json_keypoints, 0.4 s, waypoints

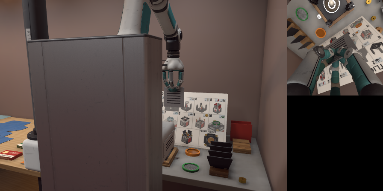R 563 -7 1108, 1 -1 -100, 100 0 1, 10, tips 0 -11 146, 10 -3 147, 7 12 148, -8 12 147, -10 -3 147. Base. Camera -491 -257 1262, 92 35 -17, 36 -93 -1
{"arm": {"points": [561.8, -6.4, 1228.4, 547.6, -7.5, 1108.4, 577.4, -7.4, 1108.5], "thumb": [0.0, -10.5, 146.1], "index": [9.8, -2.8, 147.4], "middle": [6.9, 12.0, 147.5], "ring": [-7.8, 12.0, 147.0], "little": [-10.3, -3.1, 146.8]}, "base": [0.0, 0.0, 0.000]}

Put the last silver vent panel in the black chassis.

{"arm": {"points": [514.0, 49.7, 1168.5, 504.2, 49.0, 1048.4, 524.2, 49.1, 1048.5], "thumb": [0.0, -6.7, 144.7], "index": [5.7, 1.2, 144.5], "middle": [4.2, 6.0, 144.5], "ring": [-5.4, 6.6, 144.3], "little": [-5.7, -0.3, 144.1]}, "base": [0.1, 0.0, 0.000]}
